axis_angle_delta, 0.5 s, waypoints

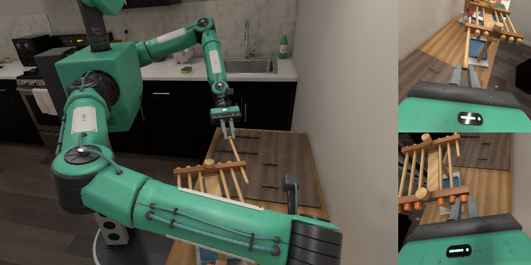R 547 -609 1045, -6 71 -70, 100 8 0, 17. L 515 -203 1032, 6 -84 -53, -100 -8 0, 17. Base. Camera 427 -956 1504, -3 86 -51, 100 -2 -8

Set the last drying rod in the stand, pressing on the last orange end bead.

right position: 0.0 0.6 -1.2; gripper: 0.0
left position: 0.7 -9.1 0.0; rotation: -0.75 -0.66 -0.01 0.4; gripper: 0.0
base: 0.0 0.0 0.0
